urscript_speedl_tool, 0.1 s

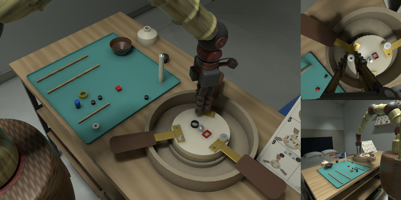R 160 759 669, 0 100 0, 22 0 -98, 23. Base. Camera 868, -1 74 67, 100 1 0

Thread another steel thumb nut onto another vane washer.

speedl(in_tool([-0.003, 0.009, 0.026, 0.00, 0.00, 0.00]), a=5)
rq_move(255)
set_base([0.000, 0.000, 0.00])
